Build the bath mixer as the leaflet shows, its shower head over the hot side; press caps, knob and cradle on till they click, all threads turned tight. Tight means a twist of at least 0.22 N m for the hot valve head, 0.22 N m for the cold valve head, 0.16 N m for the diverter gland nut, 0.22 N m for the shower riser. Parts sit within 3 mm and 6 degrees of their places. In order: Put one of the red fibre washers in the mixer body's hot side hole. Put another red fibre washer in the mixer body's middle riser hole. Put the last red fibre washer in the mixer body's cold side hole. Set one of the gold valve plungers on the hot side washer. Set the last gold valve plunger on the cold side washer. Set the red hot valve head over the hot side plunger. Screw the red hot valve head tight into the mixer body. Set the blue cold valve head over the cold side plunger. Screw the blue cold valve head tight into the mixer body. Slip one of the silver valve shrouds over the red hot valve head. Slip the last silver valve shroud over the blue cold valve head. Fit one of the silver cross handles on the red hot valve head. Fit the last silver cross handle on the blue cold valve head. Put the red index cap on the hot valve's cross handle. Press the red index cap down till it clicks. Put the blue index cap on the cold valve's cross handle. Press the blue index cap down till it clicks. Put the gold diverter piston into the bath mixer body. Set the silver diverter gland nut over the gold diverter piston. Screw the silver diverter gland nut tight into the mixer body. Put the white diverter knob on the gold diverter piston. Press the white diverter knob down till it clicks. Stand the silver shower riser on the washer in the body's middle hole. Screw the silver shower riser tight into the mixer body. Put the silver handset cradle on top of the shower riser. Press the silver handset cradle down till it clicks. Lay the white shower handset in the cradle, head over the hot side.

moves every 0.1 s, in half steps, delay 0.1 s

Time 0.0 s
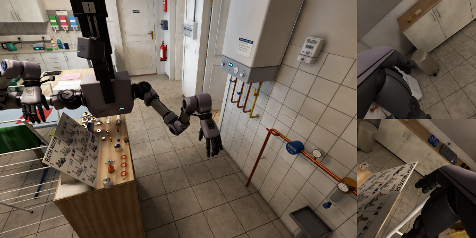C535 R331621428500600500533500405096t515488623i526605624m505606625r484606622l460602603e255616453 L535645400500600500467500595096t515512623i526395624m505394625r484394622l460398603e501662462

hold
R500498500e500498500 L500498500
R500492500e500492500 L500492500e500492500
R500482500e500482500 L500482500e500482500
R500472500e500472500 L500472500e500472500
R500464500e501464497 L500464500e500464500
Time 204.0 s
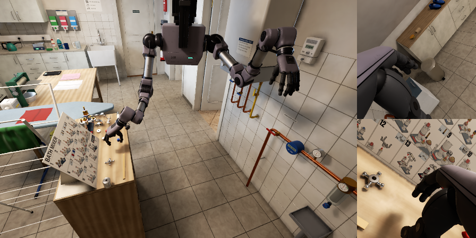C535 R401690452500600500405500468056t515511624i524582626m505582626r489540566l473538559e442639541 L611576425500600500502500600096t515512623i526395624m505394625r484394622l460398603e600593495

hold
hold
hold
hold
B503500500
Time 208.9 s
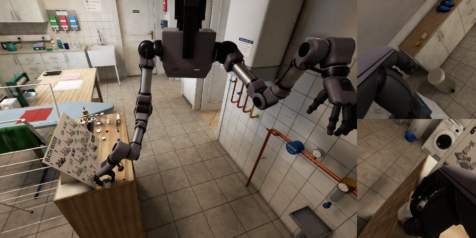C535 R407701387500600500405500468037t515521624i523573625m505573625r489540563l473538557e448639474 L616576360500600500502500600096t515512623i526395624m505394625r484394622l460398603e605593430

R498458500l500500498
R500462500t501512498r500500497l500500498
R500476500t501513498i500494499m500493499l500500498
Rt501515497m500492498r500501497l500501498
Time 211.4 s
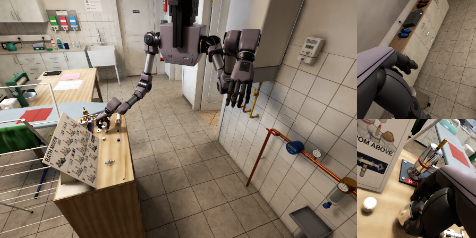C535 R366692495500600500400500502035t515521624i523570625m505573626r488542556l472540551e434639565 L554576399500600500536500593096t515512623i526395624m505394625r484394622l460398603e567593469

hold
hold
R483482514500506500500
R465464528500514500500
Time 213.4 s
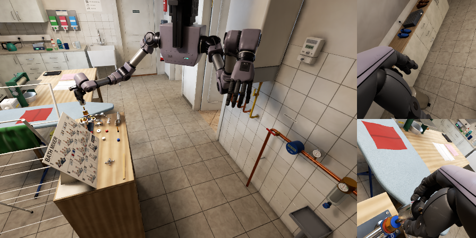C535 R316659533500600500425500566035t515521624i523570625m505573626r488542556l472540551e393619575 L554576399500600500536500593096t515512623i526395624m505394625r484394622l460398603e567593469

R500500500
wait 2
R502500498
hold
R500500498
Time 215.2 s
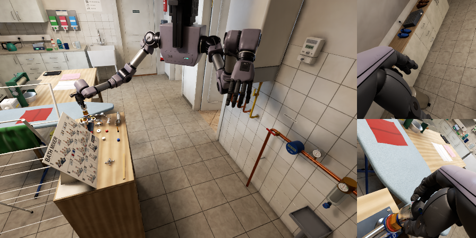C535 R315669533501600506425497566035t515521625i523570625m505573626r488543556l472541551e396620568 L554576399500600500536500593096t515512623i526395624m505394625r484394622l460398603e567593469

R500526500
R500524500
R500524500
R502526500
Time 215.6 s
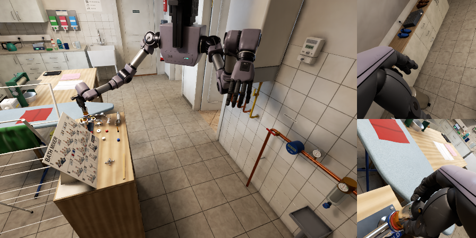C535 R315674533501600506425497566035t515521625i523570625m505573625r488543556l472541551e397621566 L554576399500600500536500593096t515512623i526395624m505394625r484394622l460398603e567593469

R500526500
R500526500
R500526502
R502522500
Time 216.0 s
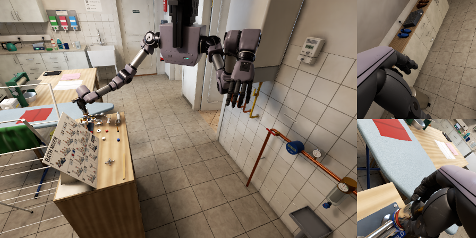C535 R315680533501600506425497566035t515521625i523570625m505573625r488543556l472541551e398621564 L554576399500600500536500593096t515512623i526395624m505394625r484394622l460398603e567593469

R502514500
hold
Rt501515497
R504506504
R502506504
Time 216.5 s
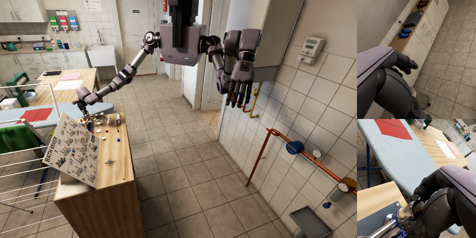C535 R315682533501600506425497566035t515521625i523569625m505572625r488543556l472541551e398621563 L554576399500600500536500593096t515512623i526395624m505394625r484394622l460398603e567593469

hold
R500506502
hold
hold
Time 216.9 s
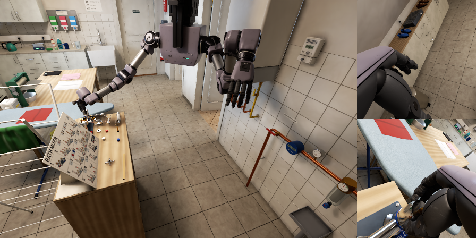C535 R315682533501600506425497566035t515520625i522569625m505572625r488543556l472541551e398621563 L554576399500600500536500593096t515512623i526395624m505394625r484394622l460398603e567593469

R502506502
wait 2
R502504502t501508499i500498500m500496499
R502500500t500499500i500499500m500499500
Ri500501500m500501500
Rt500499500
Ri500501500m500501500
R500496500t500499500i500502500m500501500
R500474500t500495500i501506500m500505500
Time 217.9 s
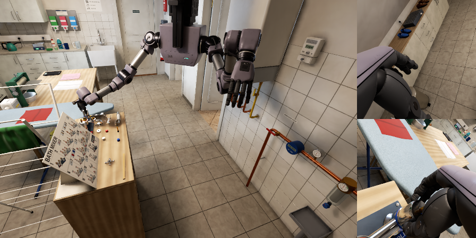C535 R315681533501600506425497566039t515518625i523571625m505574625r488543556l472541551e398621563 L554576399500600500536500593096t515512623i526395624m505394625r484394622l460398603e567593468

R500450500t500492500i501509500m500509500r500498504l500498504
R505430493500492500500t500491500i501512500m500511500r500499505l500499504
R519426484500482498500t500490500i501512500m500511500r500499505l500499504
R541448464500464498500i501509500m500507500r500499506l500499504
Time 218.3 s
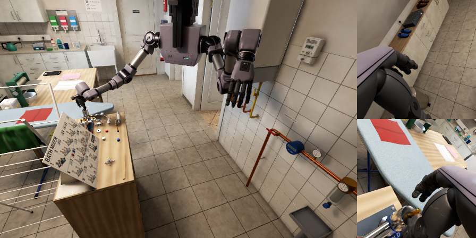C535 R316670532501600506422497563057t515510625i524582625m505584625r488542560l473539554e397621567 L554576399500600500536500593096t515512623i526395624m505394625r484394622l460398603e567593468

R557476448500446498500l500499504
R568496439498436496500r500499504l500499503
R568496437498434496500r500499502l500499502
R568494435498434498500
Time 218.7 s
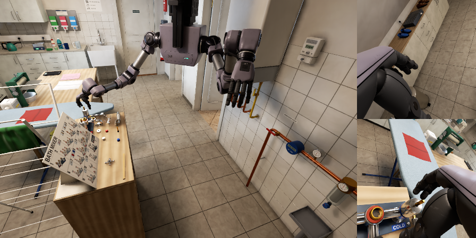C535 R330665519500600506403498522069t515505625i524588625m505589625r489541565l473538559e403628577 L554576399500600500536500593096t515512623i526395624m505394625r484394622l460398603e567593468

R568496437498436498500
R568500437498436496500
R568504437498436496500
R568510437498434498500
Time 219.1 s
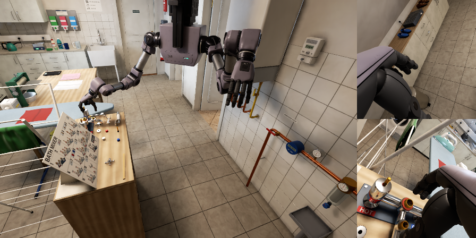C535 R342664508499600505402500482069t515504625i524588625m505589625r489540566l473537559e409632579 L554576399500600500536500593096t515512623i526395624m505394625r484394622l460398603e567593468

R568516437498434498500
R568522437498434496500
R568528435498434496500
R566534437498436496500
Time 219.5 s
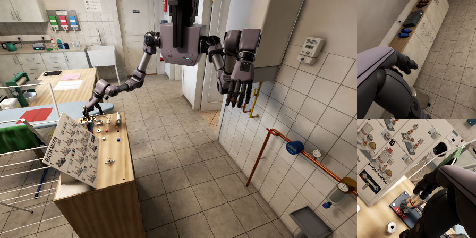C535 R358668493498600503424501434069t515504625i524588625m505589625r489540566l473537559e417636577 L554576399500600500536500593096t515512623i526395624m505394625r484394622l460398603e567593468

R568542437498436496500
R568548439498436498500
R566552439498436498500
R568554435498434496500
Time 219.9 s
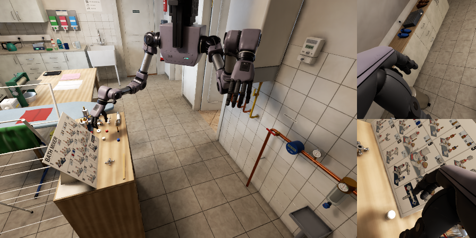C535 R372678480498600502463501407069t515504625i524588625m505589625r489540566l473537559e424637571 L554576399500600500536500593096t515512623i526395624m505394625r484394622l460398603e567593469

R566554437498436496500
R566554439498438498500
R564554441500440498500
R552542453500450498500
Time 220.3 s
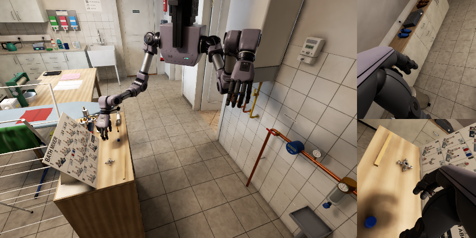C535 R386690467499600501507501400069t515504625i524588625m505589625r489540566l473537559e426635558 L554576399500600500536500593096t515512623i526395624m505394625r484394622l460398603e567593469

R537528466498462498500
R519516484498480498500
hold
R500500500
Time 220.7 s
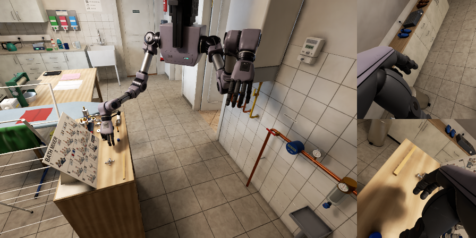C535 R391693462500600500525500403069t515504625i524588625m505589625r489540566l473537559e426632552 L554576399500600500536500593096t515512623i526395624m505394625r484394622l460398603e567593469

hold
R500500500 B502500501
B510502505
B524504511
B539506518
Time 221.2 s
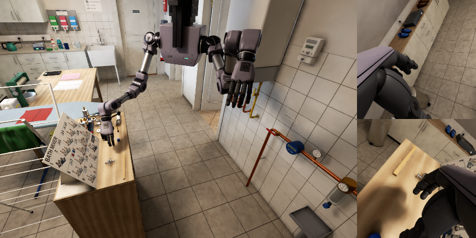C535 R391694461500600500525500403069t515504625i524588625m505589625r489540566l473537559e426632550 L555577399500600500535500594096t515512623i526395624m505394625r484394622l460398603e568593467

B548508522
B549508523
B541506519
B526504512
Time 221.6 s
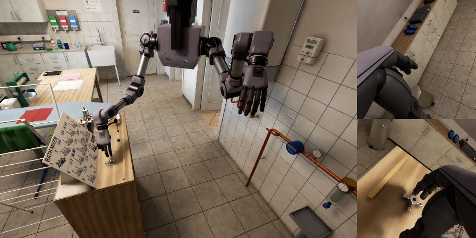C535 R396693432500600499531499405069t515504625i524588625m505589625r489540566l473537559e424632522 L563576381500600500529500596096t515512623i526395624m505394625r484394622l460398603e571593450

hold
hold
hold
hold
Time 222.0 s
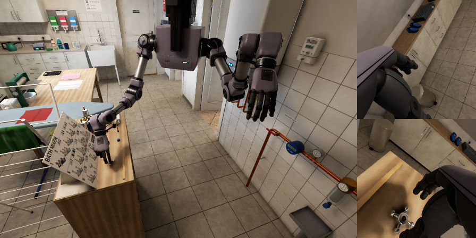C535 R397693426500600500533500406069t515504625i524588625m505589625r489540566l473537559e424632518 L564576378500600500528500596096t515512623i526395624m505394625r484394622l460398603e572593448

hold
hold
R498518498500498500500
R498534496500496500500
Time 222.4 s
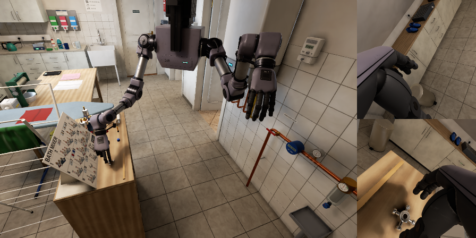C535 R397694427500600499533499406069t515504625i524588625m505589625r489540566l473537559e424632518 L564576378500600500528500596096t515512623i526395624m505394625r484394622l460398603e572593448

R498542496
R498538498500498500500
R500534500
R500526500500498502500
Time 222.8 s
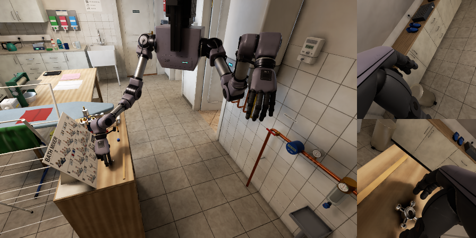C535 R396702426501600500535500406069t515504625i524588625m505589625r489540566l473537559e423630514 L564576378500600500528500596096t515512623i526395624m505394625r484394622l460398603e572593448

R500514500
hold
R500500500
hold
hold
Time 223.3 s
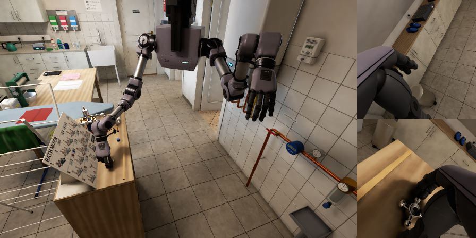C535 R396705426500600500536500407069t515504625i524588625m505589625r489540566l473537559e423629513 L564576378500600500528500596096t515512623i526395624m505394625r484394622l460398603e572593448

hold
hold
R500500502
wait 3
Ri500497500m500498500
Rt500503500i499494500m500495500
hold
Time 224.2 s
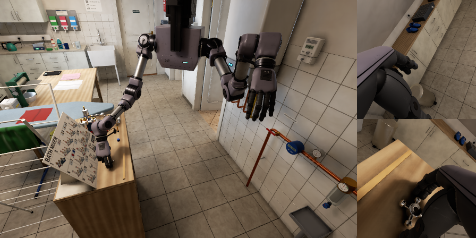C535 R396705426500600500536500407069t515504625i524588625m505589625r489540566l473537559e423629514 L564576378500600500528500596096t515512623i526395624m505394625r484394622l460398603e572593448

Ri499494500m500495500
Rt500503500i499495500m500495500
Rt500503500i500495500m500495500
Rt500503500i500495500m500495500
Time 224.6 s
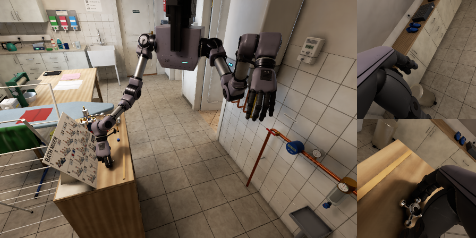C535 R396705426500600500536500407058t515508625i523580625m505582625r489540566l473537559e423629514 L564576378500600500528500596096t515512623i526395624m505394625r484394622l460398603e572593448

Rt500503500i500495500m500495500
Rt500504500i500495500m500495500
Rt500501500i500499500m500499500
Rt501506500i500499500m500498499r500500499l500500499
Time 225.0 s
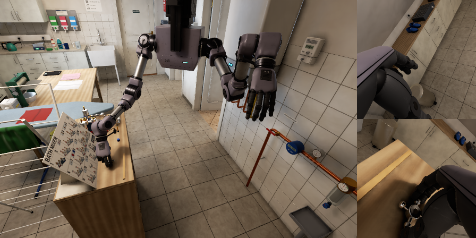C535 R396705426500600500536500407053t515509625i523576625m505578626r489540566l473537559e423629514 L564576378500600500528500596096t515512623i526395624m505394625r484394622l460398603e572593448

Rt501508500i500499500m500498499r500500497l500500497
R500496500t501508499i500497499m500497499
R500480500t500508499i500496499m500496499r500500497
R496460502m500495499r500500497l500500498
R484444514i500497500m500494499l500500498
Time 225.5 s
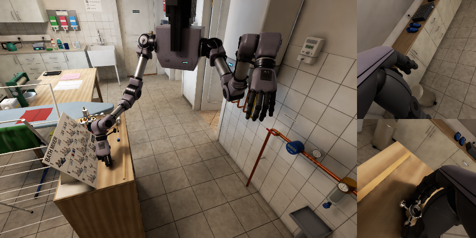C535 R396701427500600500536500407050t515511624i523575625m505578625r489540562l473537556e423630516 L564576378500600500528500596096t515512623i526395624m505394625r484394622l460398603e572593448

R468436530r500500497l500500498
R449438551
R437442561500502498500i500498500r500501498l500501498
R433442567
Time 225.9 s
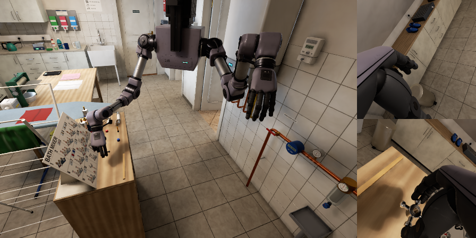C535 R387688436500600500535500406050t515511624i523574625m505578625r489540559l473538554e416633528 L564576378500600500528500596096t515512623i526395624m505394625r484394622l460398603e572593448

R431442569
R431442569r500501499l500501499
R429444569
R431448569
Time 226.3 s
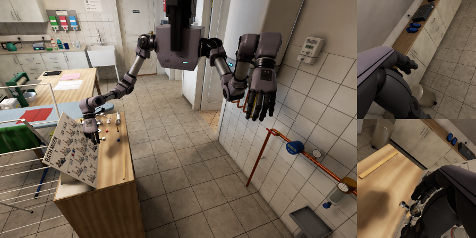C535 R372676450500600500535500406050t515511624i523575625m505578625r488542558l473539552e400629543 L564576378500600500528500596096t515512623i526395624m505394625r484394622l460398603e572593448

R429452571
R427456571500502500500
R425458573
R425462575
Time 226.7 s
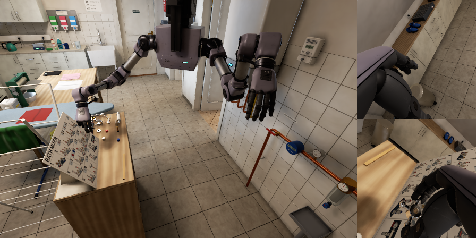C535 R357666465500600500534500406050t515511624i523575625m505578625r488542558l472539552e384616560 L564576378500600500528500596096t515512623i526395624m505394625r484394622l460398603e572593448

R423464575
R425468575
R425470575500502500500
R423476575
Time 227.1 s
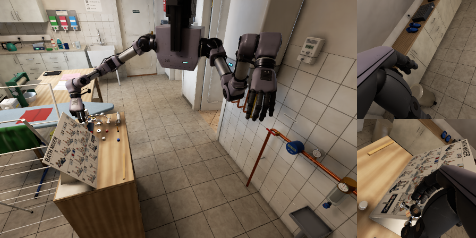C535 R341659481499600500534500406050t515511624i523575625m505578625r488542558l472539552e370594573 L564576378500600500528500596096t515512623i526395624m505394625r484394622l460398603e572593448

R431488569
R453512547
R478532522
R498530504
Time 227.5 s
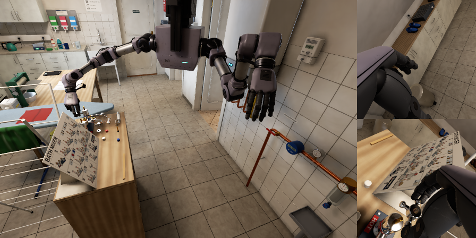C535 R331660491499600499533500406050t515511624i523575625m505578625r488542558l472539552e367585575 L564577378500600500528500596096t515512623i526395624m505394625r484394622l460398603e572593448

R500512502502500500500
hold
hold
R498504500500496494500
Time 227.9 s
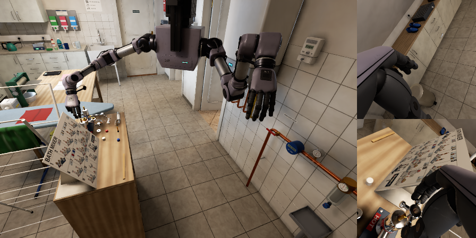C535 R331662492500600500533500406050t515511624i523575625m505578625r488542558l472539552e368589574 L564576378500600500528500596096t515512623i526395624m505394625r484394622l460398603e572593448

R498510498498492490500
R500520496498494492500
R502528498
R500530500
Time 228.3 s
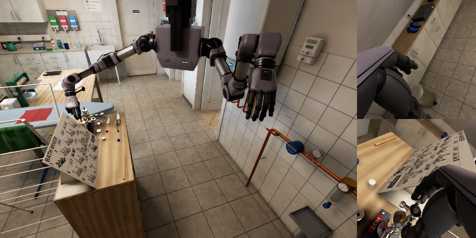C535 R331666491505600499536498407050t515511624i523575625m505578625r488542558l472539552e371596569 L564576378500600500528500596096t515512623i526395624m505394625r484394622l460398603e572593448

R500528500
R498526500
R500526500
R500524500
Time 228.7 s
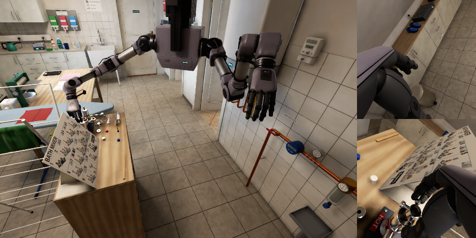C535 R331672491505600499536498407050t515511624i523575625m505578625r488542558l472539552e373601567 L564576378500600500528500596096t515512623i526395624m505394625r484394622l460398603e572593448

R500524502
R500514500
hold
Rt499507500
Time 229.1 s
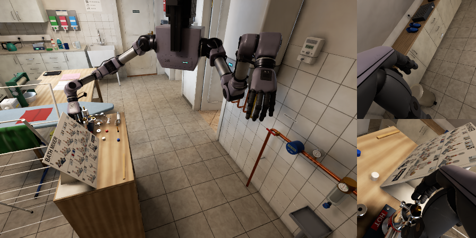C535 R331675491505600499536498407050t515511624i523575625m505578625r488542558l472539552e374603565 L564576378500600500528500596096t515512623i526395624m505394625r484394622l460398603e572593448

hold
R500500500t499505500m500496499
Rt501502500i500499500m500499500
Rt501500500i500501500m500501500
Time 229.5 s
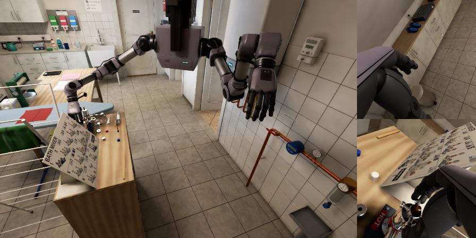C535 R331676491504600499536498407050t514511624i523575625m505578625r488542558l472539552e374603565 L564576378500600500528500596096t515512623i526395624m505394625r484394622l460398603e572593448

Rt501499500
Ri500501500m500501500
Rt500499500i500502500m500501500
Rt500497500i500504500m500503500
Rt500494500i501510500m500508500r500499502l500499502
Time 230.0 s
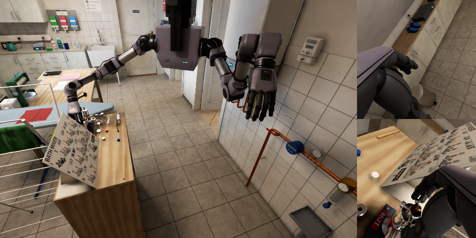C535 R331675491504600499536498407054t515509624i523576625m505580626r488542558l472539552e374603565 L564576378500600500528500596096t515512623i526395624m505394625r484394622l460398603e572593448

Ri501511500r500499505l500499504
Rt500498500i501508500m500505500r500499506l500499505
Rt500501500i500503500m500501500r500499506l500499505
hold
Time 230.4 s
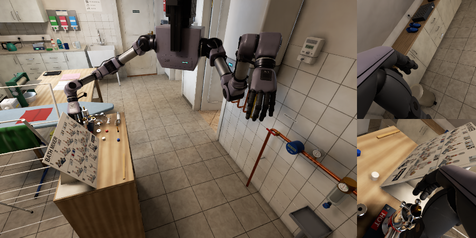C535 R331675491504600499536498407068t515504624i524587625m505588626r489541562l473538556e374603565 L564576378500600500528500596096t515512623i526395624m505394625r484394622l460398603e572593448

hold
Rt500502500i500499500m500499500r500500501l500500501
R500498500t501506500i500497500m500497499r500500499l500500499
Rt500501500i500499500m500499500r500500501l500500501
hold
